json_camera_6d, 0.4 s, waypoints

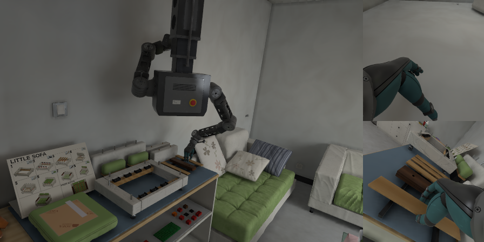R 62 326 2007, -9 97 24, -62 13 -78, 32, tips 15 23 124, 24 70 125, 6 70 125, -10 43 56. L -16 -563 1983, -73 34 59, -42 44 -79, 96, tips 15 12 123, 21 -106 124, 4 -106 125, -13 -107 122. Base. Camera 864, 9 -96 -25
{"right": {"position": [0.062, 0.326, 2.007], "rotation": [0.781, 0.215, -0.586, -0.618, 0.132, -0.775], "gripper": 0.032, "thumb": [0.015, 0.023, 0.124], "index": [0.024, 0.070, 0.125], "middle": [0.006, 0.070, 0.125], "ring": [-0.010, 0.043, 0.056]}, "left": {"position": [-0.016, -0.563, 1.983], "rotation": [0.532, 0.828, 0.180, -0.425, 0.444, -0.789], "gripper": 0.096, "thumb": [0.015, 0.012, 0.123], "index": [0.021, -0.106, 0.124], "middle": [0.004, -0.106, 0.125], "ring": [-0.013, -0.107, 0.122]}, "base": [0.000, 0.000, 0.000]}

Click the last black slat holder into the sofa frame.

{"right": {"position": [0.061, 0.340, 2.011], "rotation": [0.782, 0.218, -0.584, -0.617, 0.142, -0.774], "gripper": 0.017, "thumb": [0.017, 0.046, 0.117], "index": [0.023, 0.058, 0.122], "middle": [0.006, 0.060, 0.121], "ring": [-0.010, 0.043, 0.056]}, "left": {"position": [-0.016, -0.564, 1.983], "rotation": [0.540, 0.825, 0.169, -0.423, 0.440, -0.792], "gripper": 0.096, "thumb": [0.015, 0.012, 0.123], "index": [0.021, -0.106, 0.124], "middle": [0.004, -0.106, 0.125], "ring": [-0.013, -0.107, 0.122]}, "base": [0.000, 0.001, 0.000]}
